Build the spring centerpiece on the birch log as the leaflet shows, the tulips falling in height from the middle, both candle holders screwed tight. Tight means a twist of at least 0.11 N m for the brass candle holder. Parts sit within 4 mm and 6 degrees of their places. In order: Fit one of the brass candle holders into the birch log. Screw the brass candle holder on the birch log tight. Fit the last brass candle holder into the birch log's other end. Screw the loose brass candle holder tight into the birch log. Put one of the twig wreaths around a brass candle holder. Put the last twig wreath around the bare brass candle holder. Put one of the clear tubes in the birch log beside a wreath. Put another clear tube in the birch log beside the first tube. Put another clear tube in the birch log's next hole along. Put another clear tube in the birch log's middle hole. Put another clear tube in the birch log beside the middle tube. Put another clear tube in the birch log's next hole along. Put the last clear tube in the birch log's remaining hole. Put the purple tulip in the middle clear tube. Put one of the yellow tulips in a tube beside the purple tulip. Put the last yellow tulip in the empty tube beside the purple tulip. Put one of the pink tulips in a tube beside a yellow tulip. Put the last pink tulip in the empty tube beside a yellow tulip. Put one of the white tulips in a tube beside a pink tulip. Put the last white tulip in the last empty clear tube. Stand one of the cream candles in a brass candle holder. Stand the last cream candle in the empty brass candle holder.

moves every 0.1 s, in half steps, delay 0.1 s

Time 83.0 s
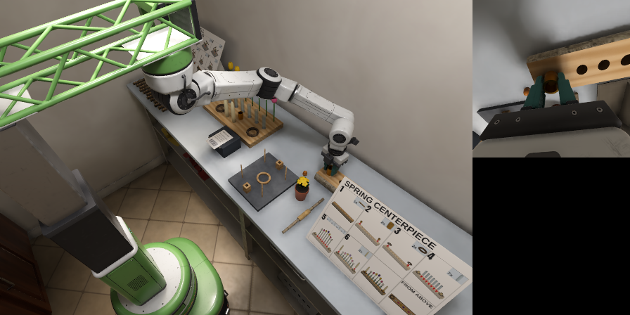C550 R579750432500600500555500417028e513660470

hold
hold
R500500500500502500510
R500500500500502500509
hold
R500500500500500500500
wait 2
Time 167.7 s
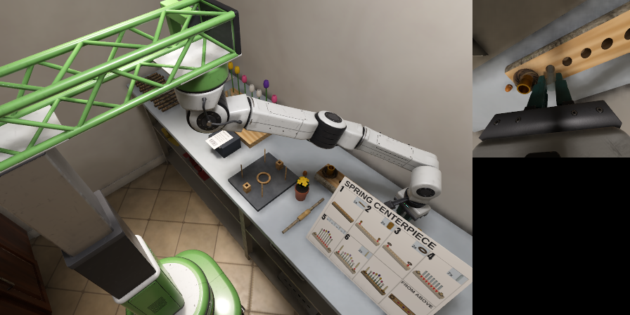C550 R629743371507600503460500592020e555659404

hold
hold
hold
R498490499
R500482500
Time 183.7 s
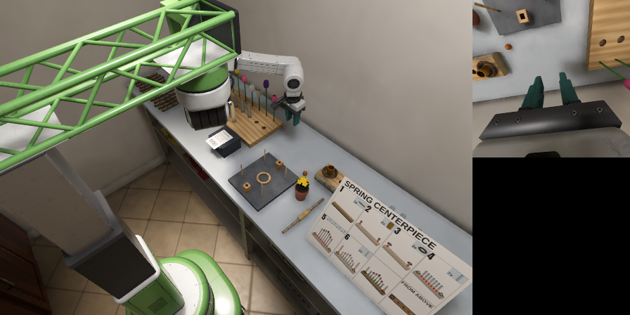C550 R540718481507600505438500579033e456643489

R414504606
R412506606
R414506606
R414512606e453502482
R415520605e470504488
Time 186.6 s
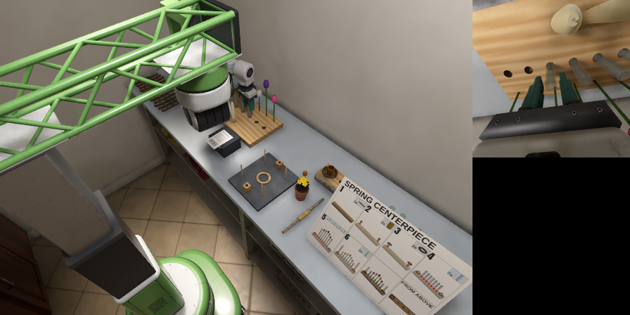C550 R496744537507600506438500579033e436656480

hold
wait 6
R500498500500500500493
hold
hold
hold
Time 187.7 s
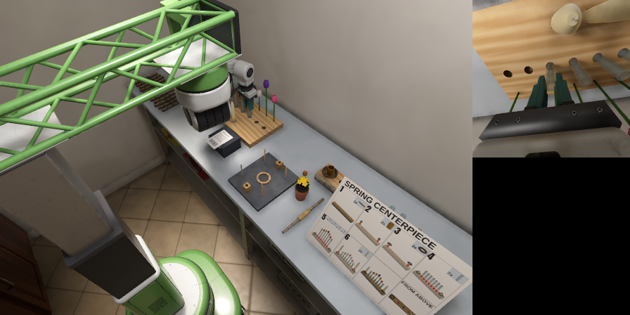C550 R496744537507600505438500579020e436656480

R500500500500500500504
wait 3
R501492498e497488503
R501482498
R500470500
R500460500
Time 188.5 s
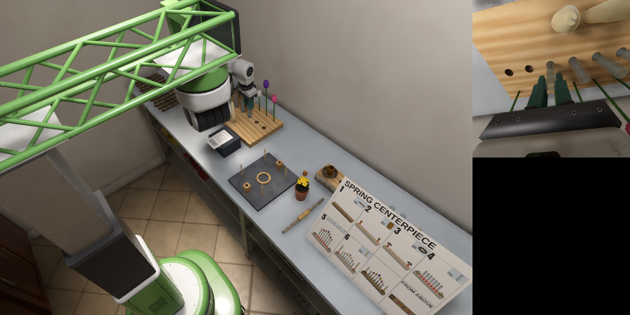C550 R496742537507600506438500579020e435654481

R504444493
R514430484
R532424462e487454506
R550428439e493452508
R566440416e503462509
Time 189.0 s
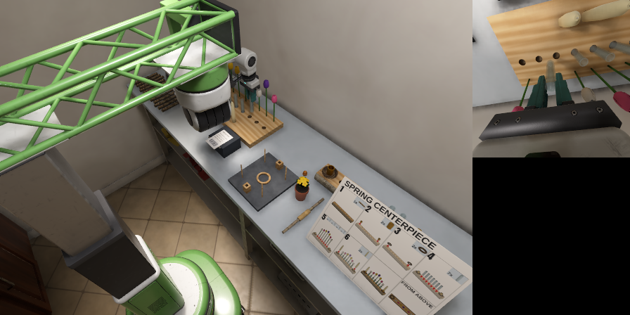C550 R500725531507600506438499579020e431646482

R576454405e515474511
R582466399e529480516
R584476397e542488518
R585486395e555500518
R586490394e563502519
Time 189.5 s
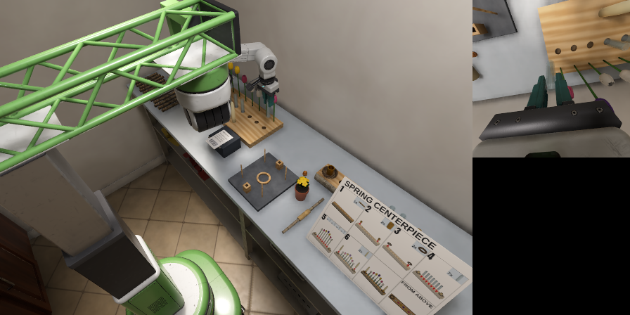C550 R521715505506600506438499578020e437639485

R584494393e576504519
R583494395e583506517
R585494395e590510513
R586496394e601514508
R586496394e609512502
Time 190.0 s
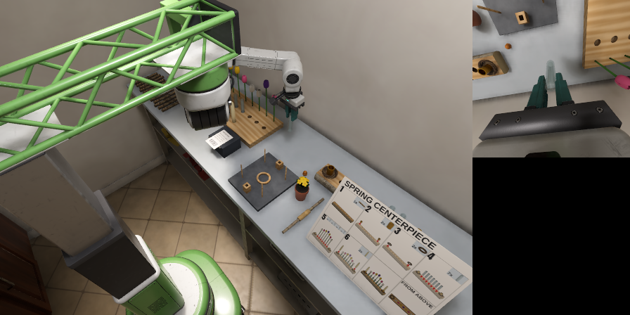C550 R544714477507600506438500578020e457640490

R585494395e613510495
R583494395e616508488
R583494395e619510478
R585494395e619510470
R585494395e621506460
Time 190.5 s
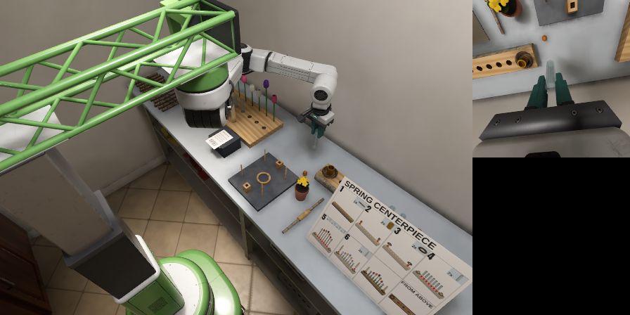C550 R564712452506600506438500578020e488643488

R583494395e618506450
R583494395e612508442
R583496395e608504435
R585498395499500497500e605502425
R585504395e600506415
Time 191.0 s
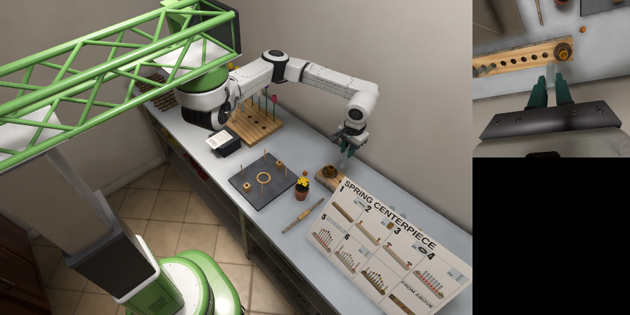C550 R589711421506600505438500578020e520644473

R583512397e591510408
R582524399e586510400
R578536404
R564552420
R549564440
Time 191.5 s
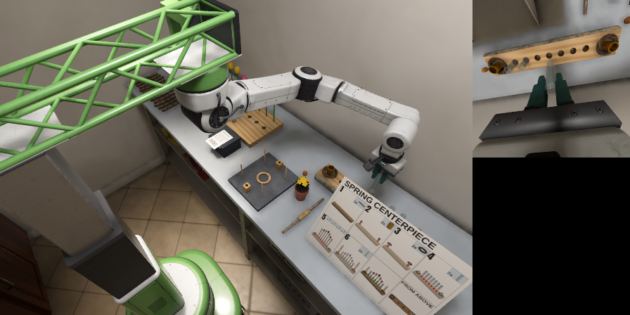C550 R610718394506600505438500578020e544647448

R530562466
R514550484
R505532497
R502514501
R499504502
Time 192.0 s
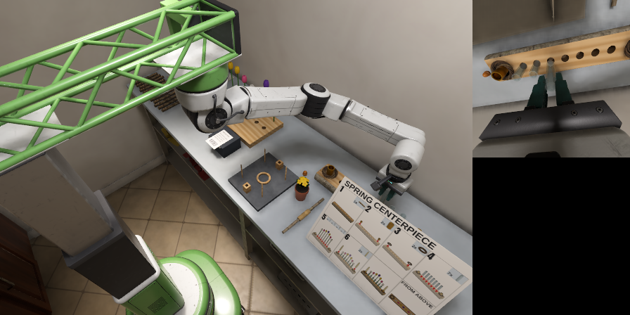C550 R616730388507600505438500578020e548654435

hold
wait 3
R498506499501500503500
R498514499501500504500e503500491
R498518499e503502491
R500520500
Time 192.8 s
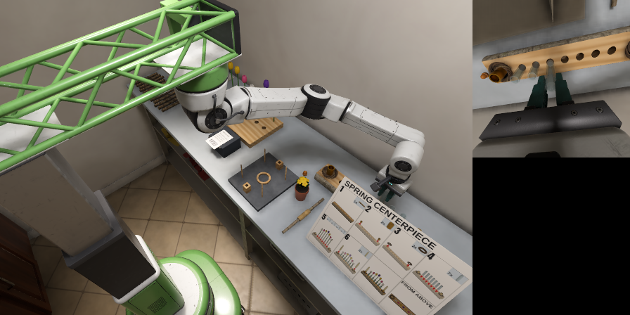C550 R616732388505600505438499579020e549655434

R500526500
R500528500
R500532500
R498534499
R498526499
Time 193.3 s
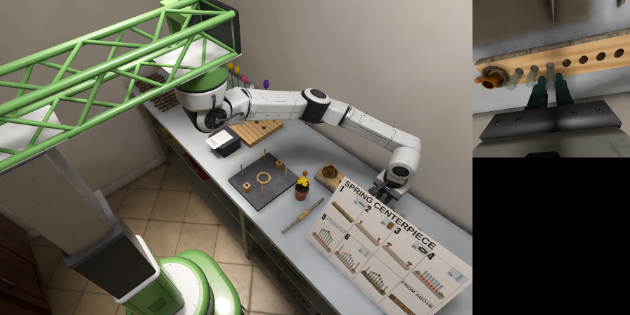C550 R616739388505600505438499579020e548658431

R498518499
hold
R500502500
hold
hold
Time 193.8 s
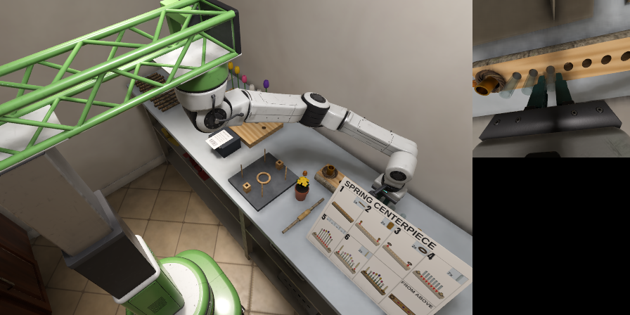C550 R616743388506600505438499579020e548661430

hold
R500500500500500500510
R500500500500500500508
hold
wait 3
R498494499
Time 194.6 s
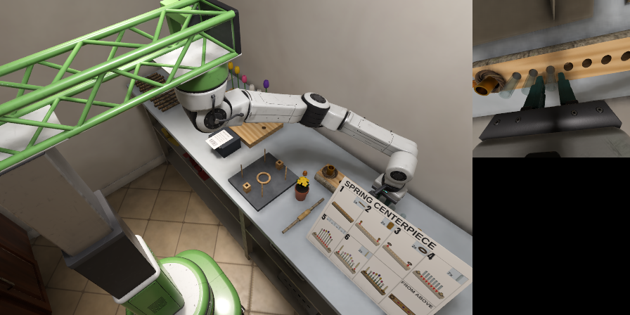C550 R616744388505600505438499579028e548661430

R498488499
R499476502
R500464500
R497448503500500500505e503470522
R490430511e501460536
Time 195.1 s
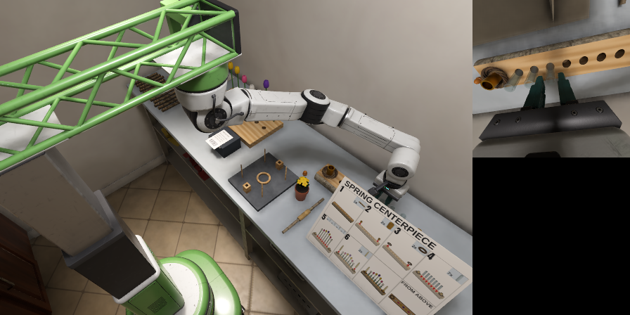C550 R616738388506600505438499579028e548659432

R474422534e487460559
R455426555e467466582
R438440579e448470599
R424456597
R414470606
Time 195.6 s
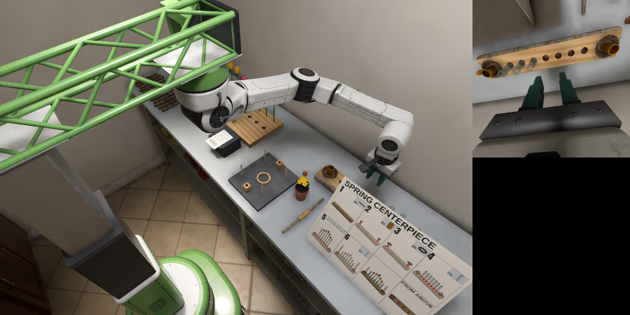C550 R605720401506600505438500579033e542649449

R412482608e407492598
R411492610e398490591
R410500612e391492582
R409502611e386494572
R411502610e380492564
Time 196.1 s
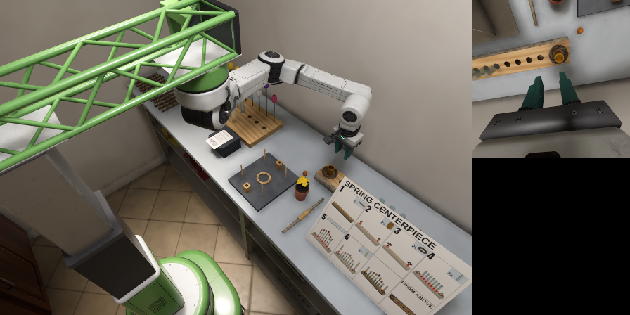C550 R582717430506600505438500579033e516647475

R411504610e377494552
R411504610e379488542
R412504608e377486533
R412502608e377488522
R412502608e380488513
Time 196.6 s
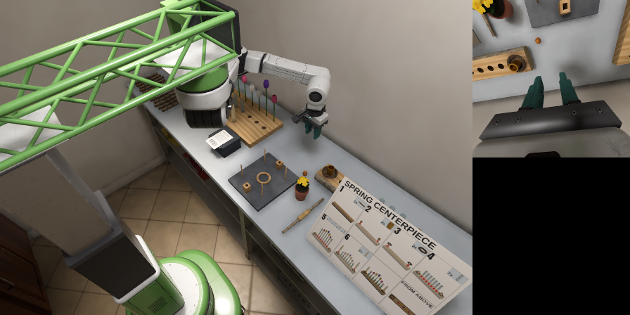C550 R558717459506600505438500579033e484644488

R414502608e384484506
R413504610e393486498
R411502610e398488491
R412502608e408492486
R414502608e419492484
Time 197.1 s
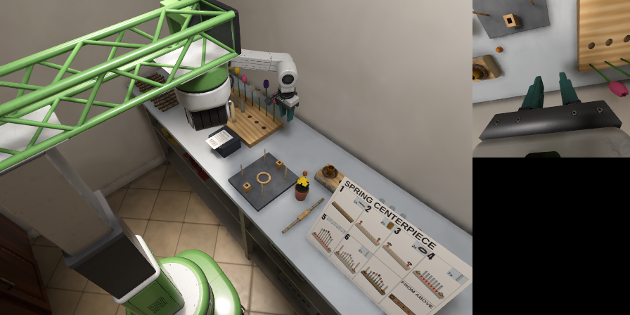C550 R537718486506600505438500579033e453641489

R414504608e426492482
R411504610503500499500e437494481
R412504608e449496483
R414506608e461502485
R414512608e473512487
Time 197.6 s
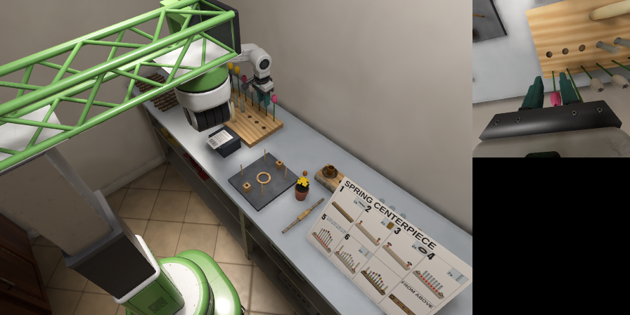C550 R513719515506600506438499579033e435639484

R412520606e484518491
R418532601e499524496
R426544591e513532500
R443552570e519534500
R467550542
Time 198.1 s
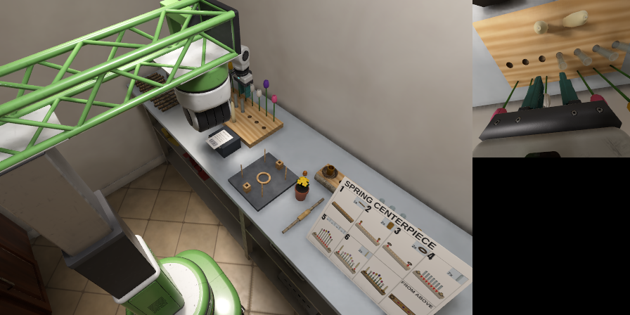C550 R491726542506600505438500579033e432645482

R487540519
R498524506
R499510502
hold
hold
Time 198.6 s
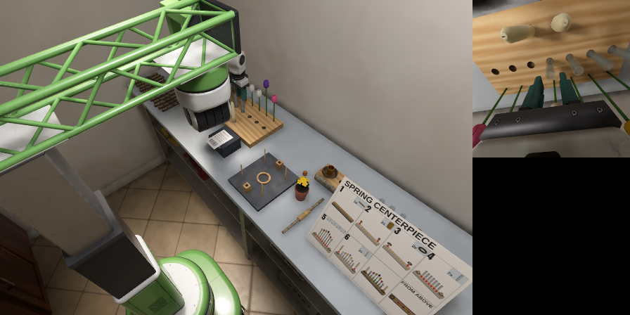C550 R486735548506600506438499579033e436650482

hold
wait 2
R501508498498500499500
R503520499
R503534499
R500540500
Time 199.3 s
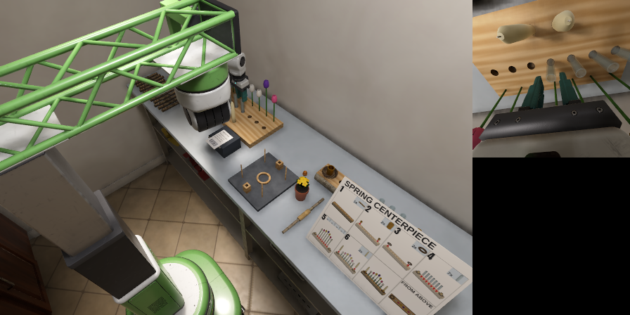C550 R487738548506600505438500579033e437652482

R500532500
R500516500
R500504500
hold
R500500500500500500482
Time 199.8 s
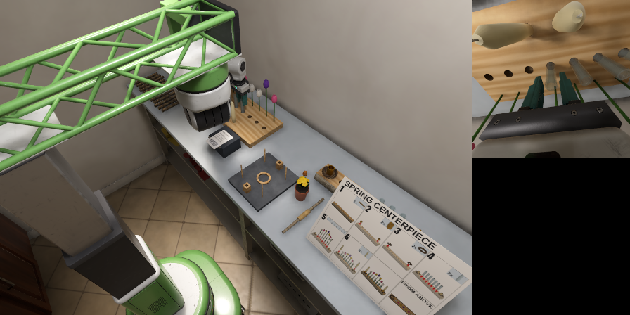C550 R487744548506600505438500579033e439656482

hold
hold
hold
hold
hold
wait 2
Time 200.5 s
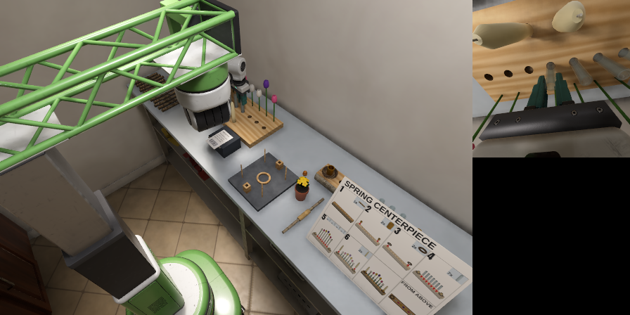C550 R487744548506600505438500579020e439656482

R501500498500500500493
hold
R500500500500500500504
hold
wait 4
R500492500
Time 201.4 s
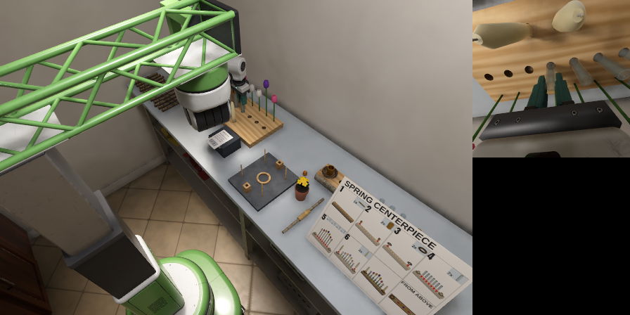C550 R487744548506600505438500579020e439656482

R498482499
R498470499
R501460498e486474504
R506444494e482462504
R515430482e474454502
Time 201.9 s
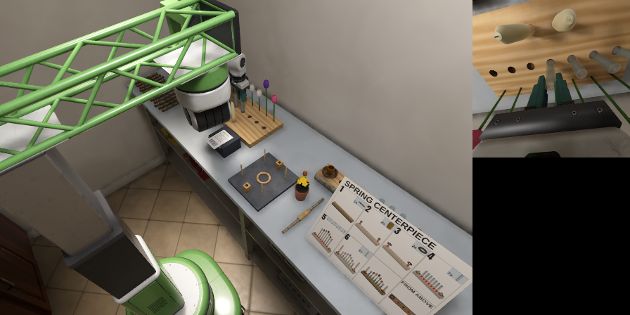C550 R487737548506600505438500579020e437653482

R532424460e474454502
R550426437e477456501
R568438415e485460501
R577454401e492482499
R583470395e506504502
